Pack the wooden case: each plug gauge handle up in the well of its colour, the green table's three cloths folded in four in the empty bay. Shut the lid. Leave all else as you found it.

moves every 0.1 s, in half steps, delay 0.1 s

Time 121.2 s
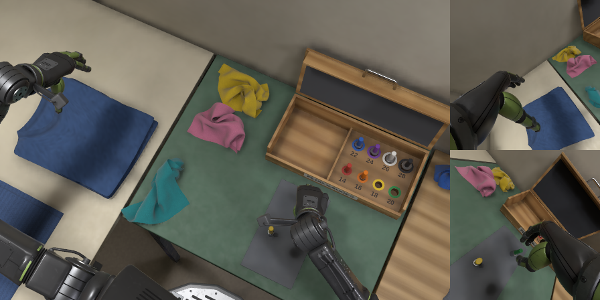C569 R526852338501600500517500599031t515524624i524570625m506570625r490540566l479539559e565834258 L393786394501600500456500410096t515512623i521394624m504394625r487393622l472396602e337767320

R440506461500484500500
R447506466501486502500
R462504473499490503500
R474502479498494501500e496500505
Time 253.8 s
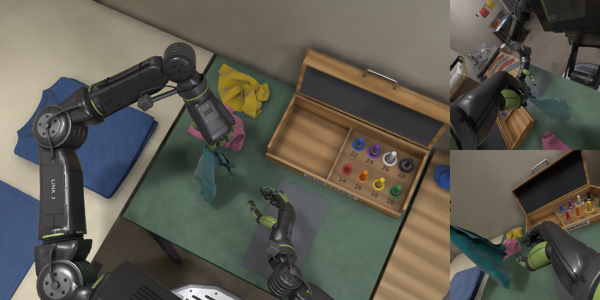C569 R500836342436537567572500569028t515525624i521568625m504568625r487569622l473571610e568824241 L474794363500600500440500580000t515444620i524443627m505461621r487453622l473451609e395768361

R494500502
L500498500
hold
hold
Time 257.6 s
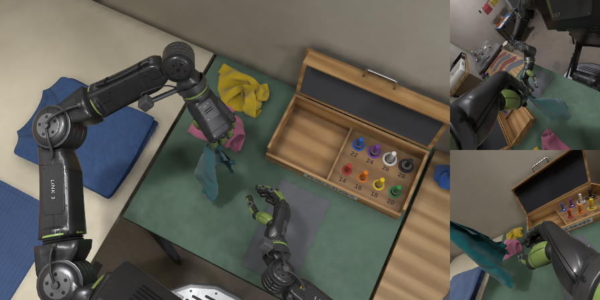C569 R497838345437537569574499568016t516534623i521564625m504566625r487566622l472568610e565829245 L474794364500600500438500578000t515444620i524443627m505461621r487453622l473451609e395768361

R482516517503504501500t500505499i500497499m500498499e480520524
R482516517503506501500t499493502i500503501m500501501e477522523
R481516518i500502501e476522521
R481516518500504500500e476522521
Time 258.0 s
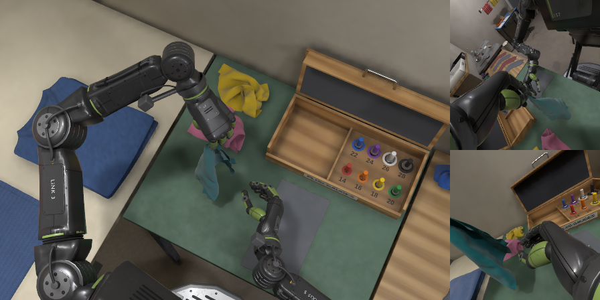C569 R494842349439535571576499565013t516535623i521563624m504564625r487566622l472568610e561833249 L474794364500600500438500578000t515444620i524443627m505461621r487453622l473451609e395768361

R481514518t500497501
R479512519501502502500
R480508521501504502500
R480504521
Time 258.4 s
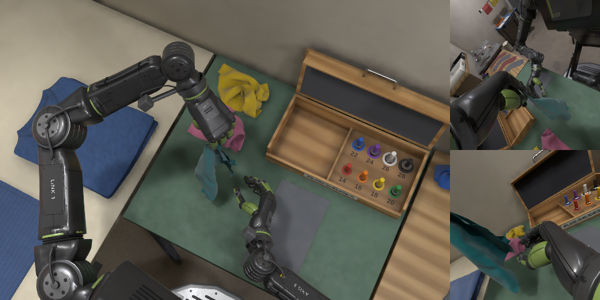C569 R490846354441535573577500563022t515529624i521565625m504565626r487566622l472568610e555838254 L474794364500600500438500578000t515444620i524443627m505461621r487453622l473451609e395768361

R480502521
R481500522
R483498521e485502527
R485498517e485500525
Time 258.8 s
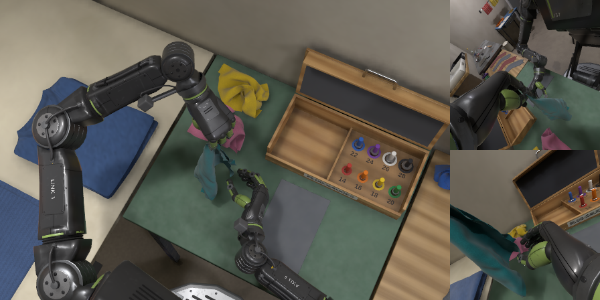C569 R486847359441534574578500562022t515529625i521565625m504565626r487566622l472568610e550841259 L474794364500600500438500578000t515444620i524443627m505461621r487453622l473451609e395768361

R486500512e488500518
R490498507e492500513
Re496500508
hold
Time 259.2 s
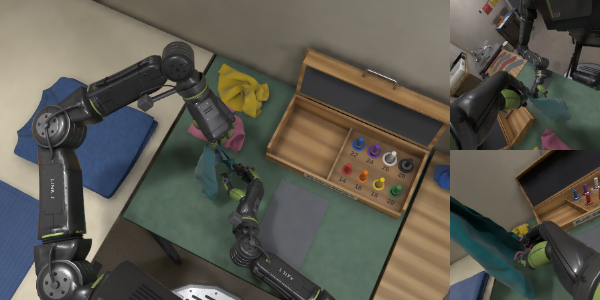C569 R483847363441534574578500562022t515529625i521565625m504565626r487566622l472568610e548841263 L474794364500600500438500578000t515444620i524443627m505461621r487453622l473451609e394768361

hold
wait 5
R502498496t500506500i500495500m500494500r500494500l500494500
hold
R501496497t500506500i500495500m500494500r500494499l500494500
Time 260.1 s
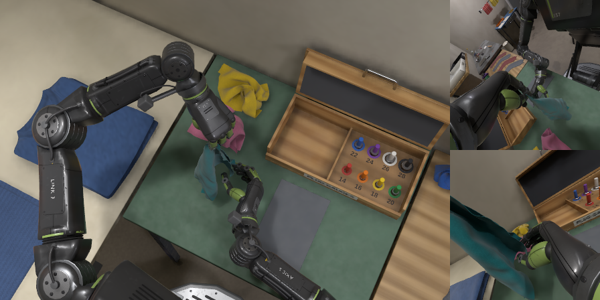C569 R483847363442534574578500562020t515530625i521564626m504564626r487565622l472567610e548841263 L474794364500600500438500578000t515444620i524443627m505461621r487453622l473451609e394768361

Rt500505500i500494500m500494500r500494499l500494500
Rt500505500i500495500m500494500r500494500l500494500
R501496497t500505500i500494500m500494500l500494500
Rt500505500i500494500m500495500r500495500l500494499
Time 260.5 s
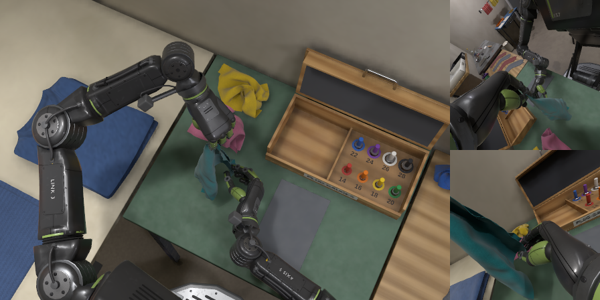C569 R483847362441534573578500562005t515537625i521557626m504556626r487557621l472559610e548841263 L474794364500600500438500578000t515444620i524443627m505461621r487453622l473451609e394768361

Rt500502499i500498499m500499499r500493500l500494499
Rt501516494i499491496m500494497r500493500l500494500
Rt503529486i499484493m501490495
Rt505536481i498480491m501488495
